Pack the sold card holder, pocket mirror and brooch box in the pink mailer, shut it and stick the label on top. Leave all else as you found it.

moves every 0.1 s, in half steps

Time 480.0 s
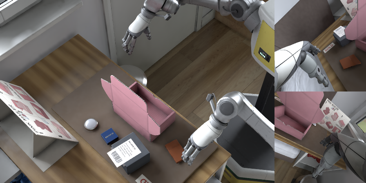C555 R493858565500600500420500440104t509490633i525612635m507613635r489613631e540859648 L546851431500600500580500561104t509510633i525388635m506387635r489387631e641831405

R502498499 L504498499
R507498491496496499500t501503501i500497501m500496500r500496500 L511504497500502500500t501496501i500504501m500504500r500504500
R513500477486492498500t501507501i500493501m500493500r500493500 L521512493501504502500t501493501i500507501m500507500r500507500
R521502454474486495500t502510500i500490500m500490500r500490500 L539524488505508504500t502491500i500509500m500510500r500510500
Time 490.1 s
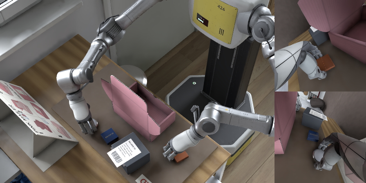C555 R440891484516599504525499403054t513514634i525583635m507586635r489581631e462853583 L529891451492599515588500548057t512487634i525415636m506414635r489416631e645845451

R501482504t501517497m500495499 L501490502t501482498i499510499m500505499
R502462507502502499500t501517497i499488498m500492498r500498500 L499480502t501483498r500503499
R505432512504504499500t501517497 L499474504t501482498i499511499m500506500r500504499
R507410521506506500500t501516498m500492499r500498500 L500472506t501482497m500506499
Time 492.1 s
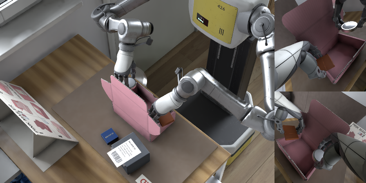C555 R484857509513599495455501410051t513516634i525582635m507585635r489578631e455853603 L514865479499598517591493542053t513485634i525416635m507416635r489416631e617836445

R527560470495514496500t500518497 L484494518t500482498
R514542487496508499500t500518497 L489494516499498502500t500482498
R505522495t500518497 L493494510t500482498
Rt500518497 Lt500481497
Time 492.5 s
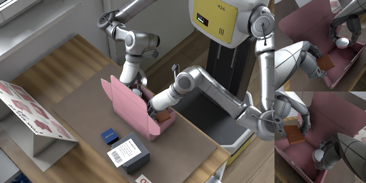C555 R488866504514599491449499414051t513516634i525582635m507585635r489578631e460860601 L512864482497598517590495543053t513485634i525416635m507416635r489416631e613837446

Rt500518497 Lt500481497
Rt500518497 Lt500482497
R501502502t500518497 Lt500482497
R499516502t500518497 Lt500482497
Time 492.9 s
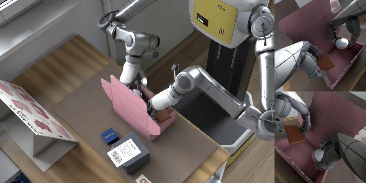C555 R488867504514599491449499414051t513516634i525582635m507585635r489578631e460861602 L512864482497598517590495543053t513485634i525416635m507416635r489416631e613837446

R499536502t500518497 Lt500482498
R499560502t500518497 Lt500482498
R499578502t500518497 Lt500482498
R501572502t500518497 Lt500482497
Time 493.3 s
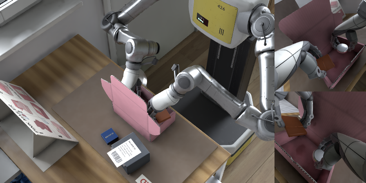C555 R488879504515599491449500414051t513516634i525582635m507585635r489578631e464867606 L512864482497598517590495543053t513485634i525416635m507416635r489416631e613837446

R501556502t500518497 Lt500482497
R501544502t500518497 Lt500482497
R501534502t500514498i499492499m500495499 Lt500482498
R501518502t500505500i500497500m500498500 Lt500482498
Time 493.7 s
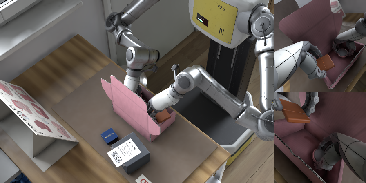C555 R488889504514599491449499414051t513516634i525582635m507585635r489578631e467871610 L512864482497598517590495543053t513485634i525416635m507416635r489416631e613837446

R499504502500500500500t500499500i500501500m500501500 Lt500482498
Rr500501500 Lt500482498
Ri500501500m500501500r500502500 Lt500482498
Rt500499500i500501500m500502500 Lt500482497
Rt500498500i500503500m500505501r500504500 Lt500482497
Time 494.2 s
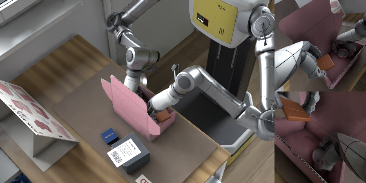C555 R488890504514599491450499414055t513514634i525584635m507586635r489580631e468872611 L512864482497598517590495543053t513485634i525416635m507416635r489416631e613837446

Rt499494500i500507500m500509501r500508500 Lt500482497
Rt499494499i500509500m500512500r500513500 Lt500482498
Rt499496500m499512500r500511500 Lt500482498
Rt500499500m499509500 Lt500482498
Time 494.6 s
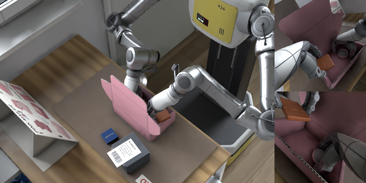C555 R488890504514599491449499414070t512508634i525593635m507595635r489592632e468872611 L512864482497598517590495543053t513485634i525416635m507416635r489416631e613837446

R502500501m499506500 Lt500482498
Ri499500500 L499498502t500482497
Rm500502501 L491502510499500502500t500482497
L477506521499498502500t499482497
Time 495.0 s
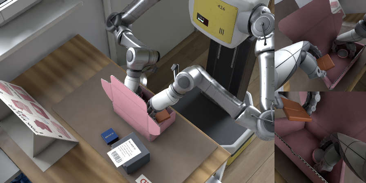C555 R488890504514599491449499414072t512508634i525593635m506599635r489594632e468872611 L511864483497598517590495543053t513485634i525416635m507416635r489416631e612838446

Rm500500501 L461506535498492506500t499482498
R499498502m500499501 L453512541496486507500t499482498
R499484502m501498501 L469540529496490505500t499482498
R501462502t500498500i500503500m500501500r500502500 L490568512t499482498
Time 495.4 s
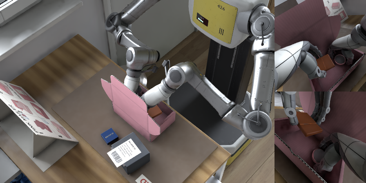C555 R487889504514599491449499414071t512508634i525593635m506598636r489594632e467871610 L502869489492599515587499550053t513485634i525416635m507416635r489416631e602845450

R504430501m500499500 L503578503t499482497e520544518
R504404501502498501500m500499499r500502500 L504574501t499482497e520538516
R502396507506486502500 L502560501t499482497e517532513
R502400513512472503500m500499500 L502544501t499482498r501503499
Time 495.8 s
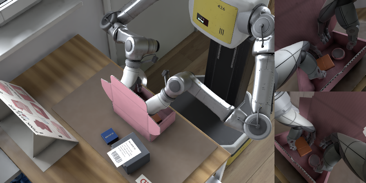C555 R488872505514599493453500412074t511506634i525596635m506597635r489596632e461863604 L502884489492599515587500549053t513485634i525416635m507416635r489416631e606853454

R505408520518456503500 L502534501t499482498
R507416527522444502500 L503526503t499486498i499507499m500504499
R505420533521438500500 L503516503t500495500i500502500m500501500r499501500
R505420535519434493500 Lt500500499i500499500m500499500r499500500
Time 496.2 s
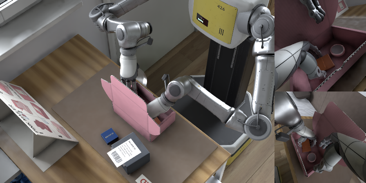C555 R488854511511599512489513401074t511506634i525596635m506596636r489597632e451844599 L502890489492599515587500549054t513486634i525416635m507416635r489416631e608856455

R498416535515436484500 Lt500501500r500499500
R492406529513440477500 Li500499500m500498500r500498500
R480396513514452473500e479408477 Li500499500
R467388493520464473500e484388460 Lt500502500i500497500m500495501r500496500
